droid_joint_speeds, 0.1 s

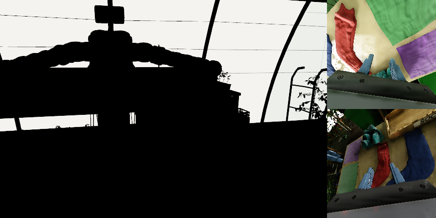R joints 78 35 -106 132 14 -72 -63, 626 34 965, 71 33 -62, 12 -92 -36, 46. L joints 70 56 -78 107 78 -89 3, 748 313 965, 0 0 -100, 73 68 0, 46. Torso joints 755. Base. Camera 1862 -8 1282, -95 22 -23, 22 98 1

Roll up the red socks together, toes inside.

[-0.05, -0.25, -0.21, -0.03, -0.45, 0.10, -0.21, 0.58, 0.00, -0.34, -0.04, -0.25, -0.04, 0.00, -0.42, 0.58, 0.011, 0.000, 0.000, 0.00]
